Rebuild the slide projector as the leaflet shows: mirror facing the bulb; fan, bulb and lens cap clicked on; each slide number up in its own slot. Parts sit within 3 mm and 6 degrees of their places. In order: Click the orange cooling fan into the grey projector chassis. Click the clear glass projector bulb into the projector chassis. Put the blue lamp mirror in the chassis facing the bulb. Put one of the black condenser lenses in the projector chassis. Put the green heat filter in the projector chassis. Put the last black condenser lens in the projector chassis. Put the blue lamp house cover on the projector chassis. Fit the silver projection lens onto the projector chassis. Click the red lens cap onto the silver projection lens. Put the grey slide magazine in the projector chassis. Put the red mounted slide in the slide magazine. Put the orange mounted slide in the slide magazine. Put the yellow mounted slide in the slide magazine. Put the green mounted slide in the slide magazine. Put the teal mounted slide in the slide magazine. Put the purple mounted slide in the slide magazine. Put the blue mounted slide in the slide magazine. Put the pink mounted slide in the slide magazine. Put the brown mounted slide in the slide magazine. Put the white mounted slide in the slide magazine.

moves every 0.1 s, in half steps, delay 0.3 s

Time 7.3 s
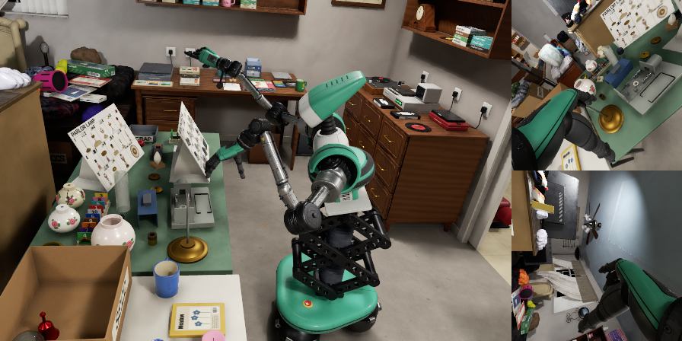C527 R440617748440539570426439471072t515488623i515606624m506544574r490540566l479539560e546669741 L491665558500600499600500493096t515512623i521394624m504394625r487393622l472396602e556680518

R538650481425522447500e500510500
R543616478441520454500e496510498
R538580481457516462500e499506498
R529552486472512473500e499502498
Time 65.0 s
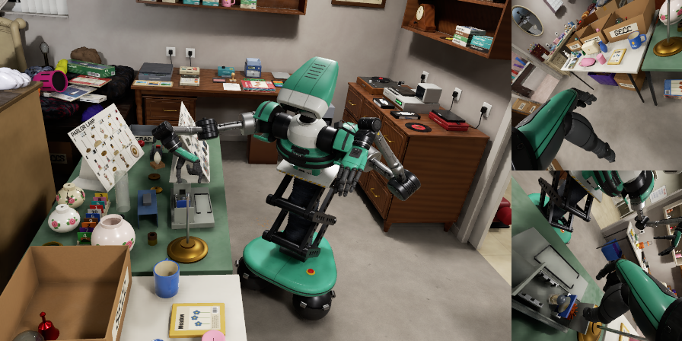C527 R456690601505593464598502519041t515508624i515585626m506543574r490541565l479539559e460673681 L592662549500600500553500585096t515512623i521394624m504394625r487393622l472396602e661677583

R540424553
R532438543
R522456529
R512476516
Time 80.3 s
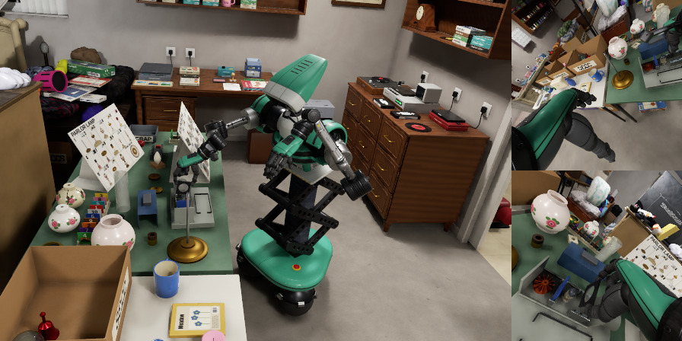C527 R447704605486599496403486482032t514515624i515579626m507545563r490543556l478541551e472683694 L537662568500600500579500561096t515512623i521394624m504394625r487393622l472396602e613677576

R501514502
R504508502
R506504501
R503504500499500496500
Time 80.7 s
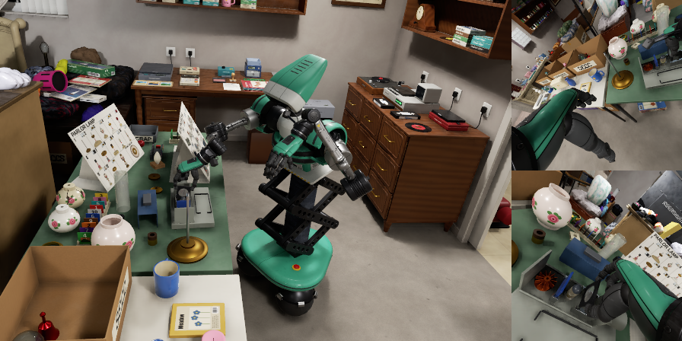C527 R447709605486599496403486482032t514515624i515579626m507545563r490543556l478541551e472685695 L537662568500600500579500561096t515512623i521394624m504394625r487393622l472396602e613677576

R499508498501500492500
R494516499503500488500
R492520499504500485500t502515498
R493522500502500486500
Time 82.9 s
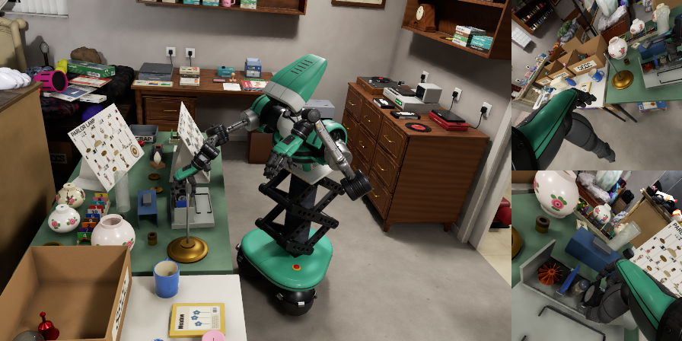C527 R446716604499600499402499482039t514510625i515584626m507544567r490541558l479540553e473687694 L537662568500600500579500561096t515512623i521394624m504394625r487393622l472396602e613677576

R498450504500498500500m500501502r500499504l501500502e493472500
R493444510500496500500r500500502e489474506
R478448527500490500500t500498500i500502500e479482526
R456454548500480500500m500500501l500500502e465490554
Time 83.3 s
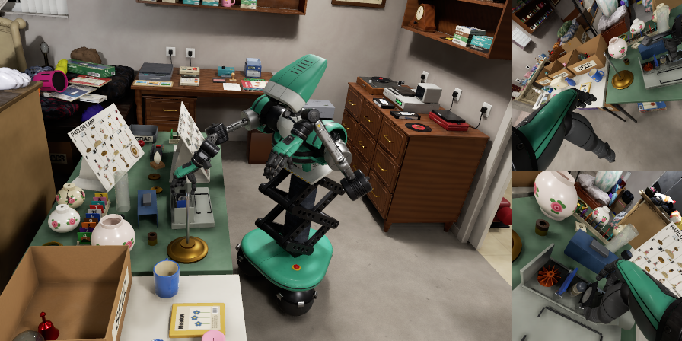C527 R446712604499600498402498482039t515509624i515584626m507544573r490540565l478539556e473685694 L537662567500600500579500561096t515512623i521394624m504394625r487393622l472396602e613677576

R442460569500470500500e458496577
R437464580502466499500e459498588
R437466585502466499500
R439470588500466500500
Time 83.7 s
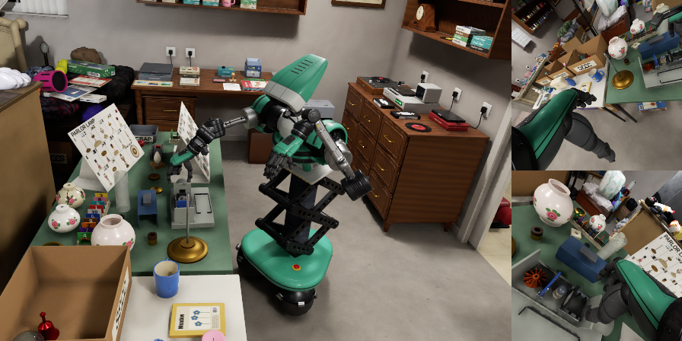C527 R438701614498600498405498468042t514508624i515585626m507544574r490540566l479539559e466681704 L537663567500600500579500561096t515512623i521394624m504394625r487393622l472396602e613677576

R444474592500466500500
R448478594502466499500
R452482599502466499500
R457486602502468499500e499496596
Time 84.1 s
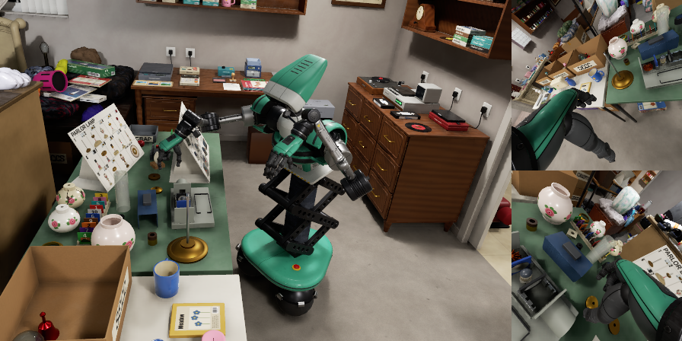C527 R425694632498600499416498445042t514508624i515585626m507544574r490540566l479539560e460681724 L537662567500600500579500561096t515512623i521394624m504394625r487393622l472396602e613677576

R464490605500468500500e507494595
R469494606499468498500e513496590
R473498608500470497500
R477504610502470499500
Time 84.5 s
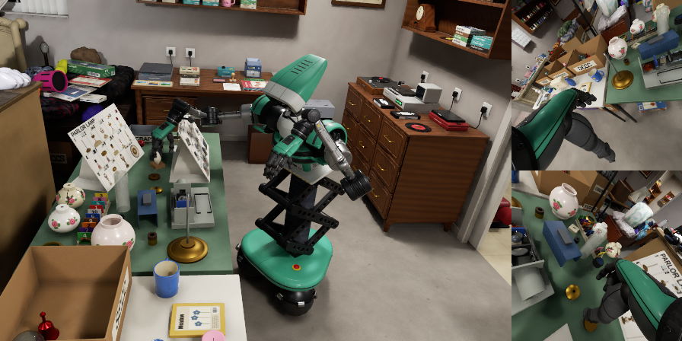C527 R416691651498600499430498429042t514508624i515585626m507544574r490540566l479539560e459681739 L537662568500600500579500561096t515512623i521394624m504394625r487393622l472396602e613677576

R482506609500472500500
R485508609502472499500
R487510610502474499500
R490514610502474499500
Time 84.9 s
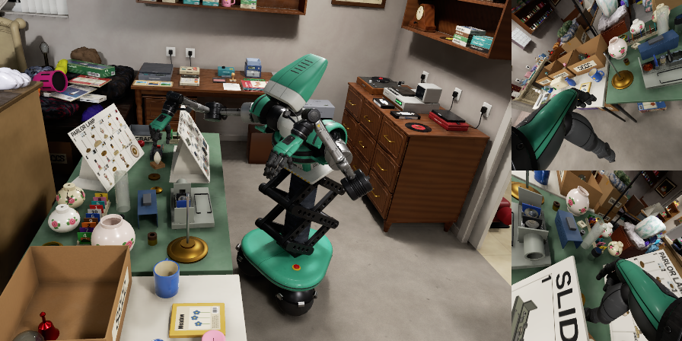C527 R411691674498600499447498415042t514508624i515585626m507544574r490540566l479539560e463680758 L537662568500600500579500561096t515512623i521394624m504394625r487393622l472396602e613677576

R493516610502476499500
R493516610499476498500
R493518610499478498500
R492520609502478499500
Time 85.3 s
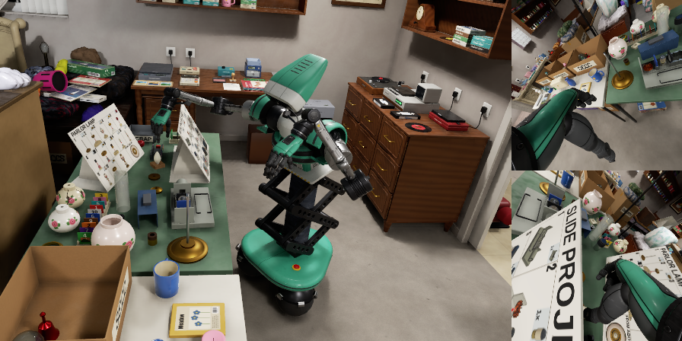C527 R408695700498600499467498406042t514508624i515585626m507544574r490540566l479539560e472676777 L537662568500600500579500561096t515512623i521394624m504394625r487393622l472396602e613677576

R492520609502478499500
R492522609502478499500
R492522609502480499500
R493522608502482499500
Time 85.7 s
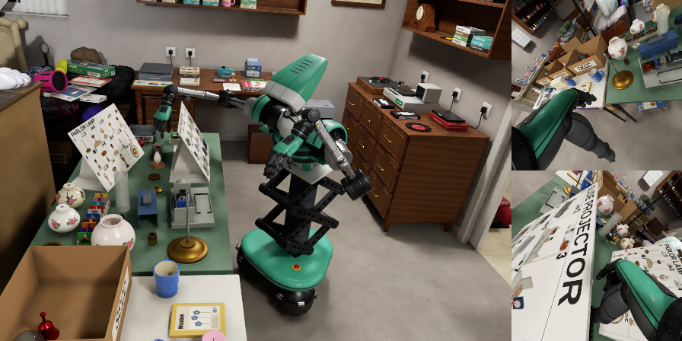C527 R406699723498600498482498402042t514508624i515585626m507544574r490540566l479539560e480668787 L537662568500600500579500561096t515512623i521394624m504394625r487393622l472396602e613677576

R493522608500484500500
R493524608500484500500
R492522609502484499500
R490522610502486499500
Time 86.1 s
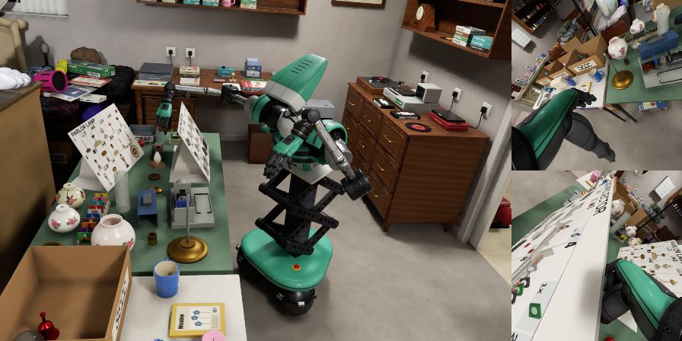C527 R404704746498600498495498400042t514508624i515585626m507544574r490540566l479539560e483664790 L537662568500600500579500561096t515512623i521394624m504394625r487393622l472396602e613677576

R491520604502488499500
R492520596503490500500
R494516575502492499500
R497512550503494498500
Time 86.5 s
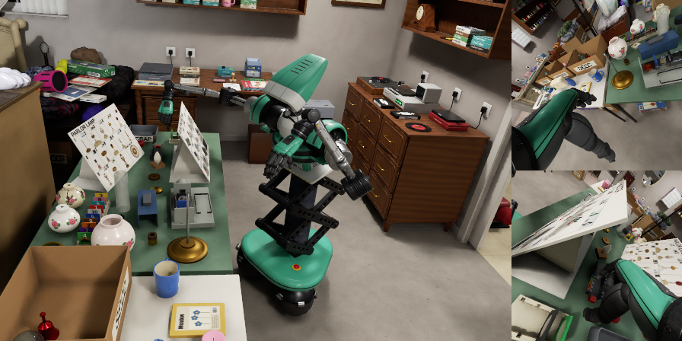C527 R402708770498600498505498400042t514508624i515585626m507544574r490540566l479539560e479670786 L537662568500600500579500561096t515512623i521394624m504394625r487393622l472396602e613677576

R498506524
R500500510504498499500
hold
hold
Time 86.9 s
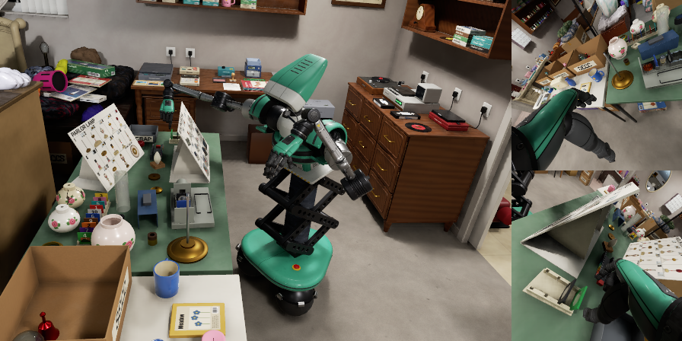C527 R401711782498600498510498400042t514508624i515585626m507544574r490540566l479539560e471671776 L537662568500600500579500561096t515512623i521394624m504394625r487393622l472396602e613677576

hold
hold
hold
hold
R502512503499500506500
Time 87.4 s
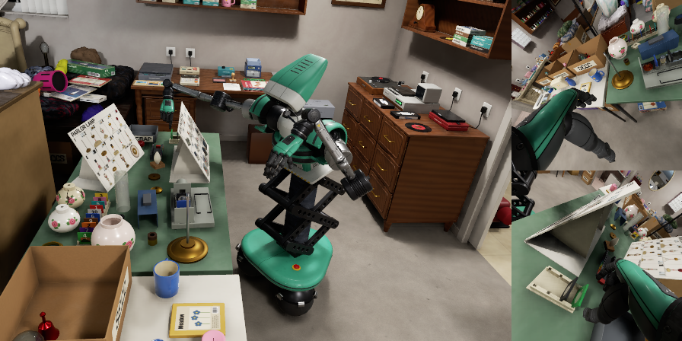C527 R401711782498600499510499401042t514508624i515585626m507544574r490540566l479539560e471671776 L537662568500600500579500561096t515512623i521394624m504394625r487393622l472396602e613677576

R505520504498500511500e541506554
R508524501498500511500
R509534498498500507500
R506544498499500506500
R502540499
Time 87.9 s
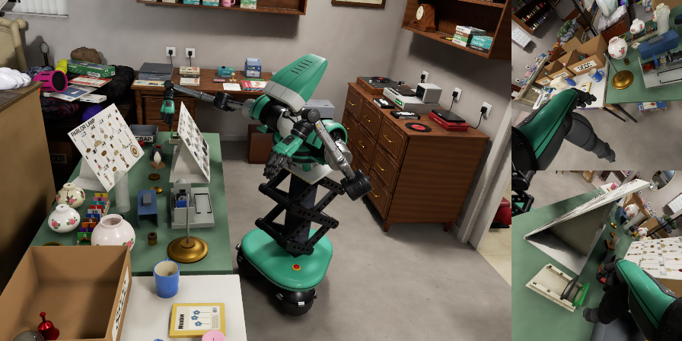C527 R401714782493600499510500401042t514508624i515585626m507544574r490540566l479539560e477671784 L537662568500600500579500561096t515512623i521394624m504394625r487393622l472396602e613677576

R500526500498500501500
R500512500
hold
hold
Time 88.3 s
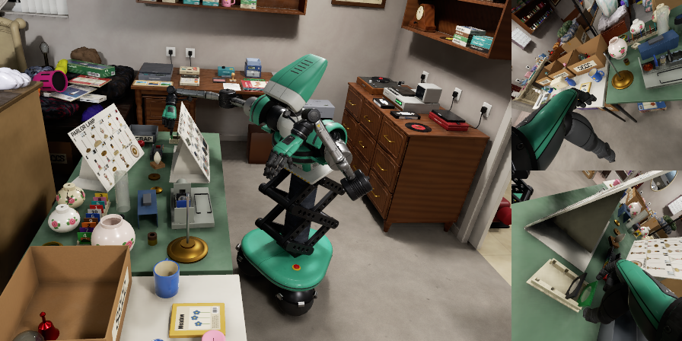C527 R402722782490600499510500401042t514508624i515585626m507544574r490540566l479539560e480671787 L537662568500600500579500561096t515512623i521394624m504394625r487393622l472396602e613677576

Rt500502500i500499500
Rt500504500i500497500
hold
Rt500504500i500496500
Rt500504500i500496500
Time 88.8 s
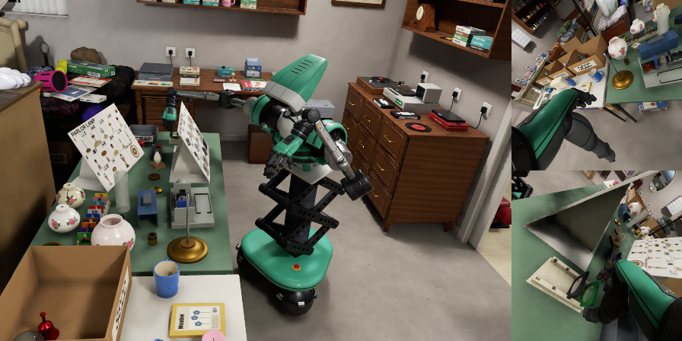C527 R402723782490600498510499401040t514509624i515584626m507544574r490540566l479539560e480671787 L537662568500600500579500561096t515512623i521394624m504394625r487393622l472396602e613677576

Ri500496500
Rt500503500i500495500
Rt501501500i501497500
Rt501507499i501492499m500500498r500500498l500501499
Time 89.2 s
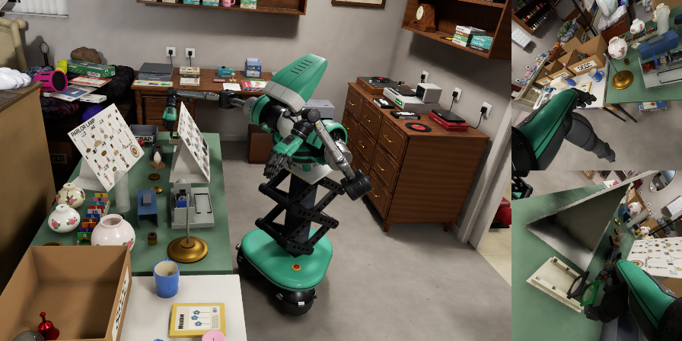C527 R402723782490600498510499401034t514513625i515580626m507544574r490540566l479539560e480671787 L537662568500600500579500561096t515512623i521394624m504394625r487393622l472396602e613677576

Rt501513498i501487498m500500497r500500497l501500497
Rt501515498i501486498m500500497l501500497
Rt501516498i501485498m500500497r500500497l501501497
Rm500500497r500500497l501500497
Rm500500497r500500497l500500498
